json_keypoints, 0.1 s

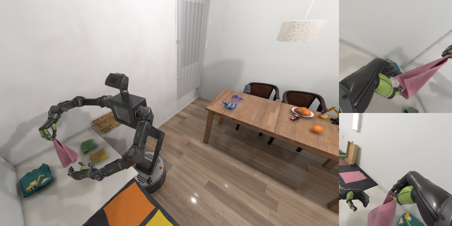R 525 -213 1161, 29 48 -83, 86 25 44, 0, tips 16 41 124, 21 53 126, 3 49 126, -12 47 121, -28 49 109. L 537 -71 963, -26 -96 -8, -97 26 0, 38, tips 15 -20 125, 21 -73 125, 4 -73 125, -13 -74 122, -28 -76 110. Base. Camera 636 794 1774, -69 -43 -58, -50 86 -4
{"right": {"points": [490.2, -271.1, 1260.4, 516.1, -215.4, 1156.8, 533.4, -210.5, 1165.7], "thumb": [15.8, 40.6, 124.4], "index": [21.0, 53.2, 126.2], "middle": [2.8, 48.7, 125.7], "ring": [-12.3, 46.9, 121.4], "little": [-28.1, 48.8, 109.5]}, "left": {"points": [568.1, 44.7, 972.6, 508.9, -63.2, 962.6, 564.8, -78.3, 962.7], "thumb": [15.1, -20.2, 124.6], "index": [20.9, -73.1, 125.5], "middle": [3.8, -72.9, 125.3], "ring": [-12.5, -74.1, 121.9], "little": [-27.6, -76.3, 109.5]}, "base": [0.0, 0.0, 0.000]}

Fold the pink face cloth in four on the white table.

{"right": {"points": [490.2, -271.0, 1260.5, 516.1, -215.3, 1156.9, 533.3, -210.4, 1165.8], "thumb": [17.3, 62.2, 115.3], "index": [19.7, 38.8, 120.1], "middle": [4.2, 41.8, 121.6], "ring": [-12.2, 46.5, 121.1], "little": [-27.6, 49.6, 109.5]}, "left": {"points": [568.1, 44.7, 972.7, 508.7, -63.1, 962.6, 564.9, -78.4, 962.7], "thumb": [15.0, -20.2, 124.6], "middle": [3.7, -72.9, 125.4], "ring": [-12.6, -74.0, 121.9], "little": [-27.5, -76.2, 109.5]}, "base": [0.1, 0.0, 0.000]}
